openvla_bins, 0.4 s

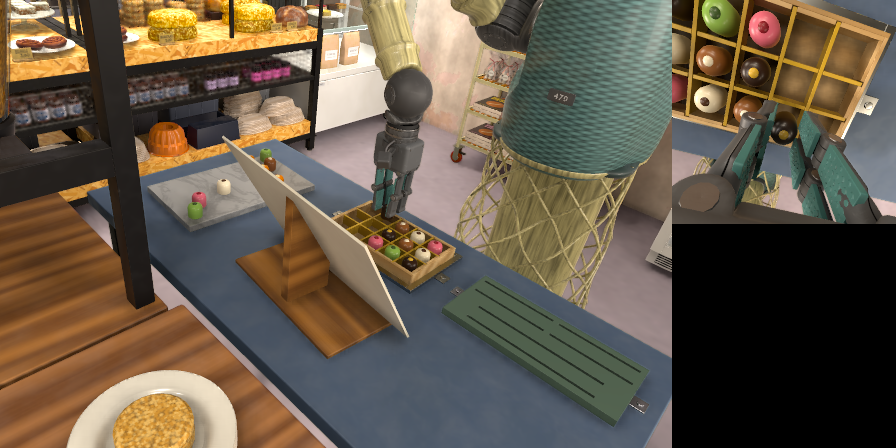R 110 -44 1050, -9 83 54, -70 -44 56, 25. Camera 586, 10 -84 -54

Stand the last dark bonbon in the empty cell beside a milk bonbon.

126 139 136 128 128 128 49
